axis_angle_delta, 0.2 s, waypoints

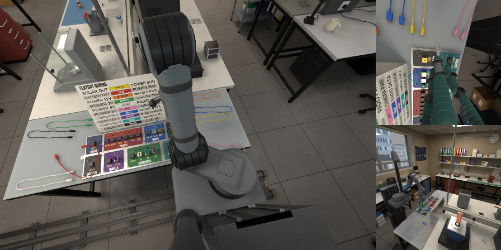R 390 135 1057, -8 -12 -99, -60 -79 14, 27. Base. Camera 4 157 1706, 46 -8 -89, -17 -98 0

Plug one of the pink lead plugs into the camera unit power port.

position: -0.2 -2.9 -0.9; rotation: 0.80 -0.60 -0.06 9.0
base: 0.0 0.0 0.0
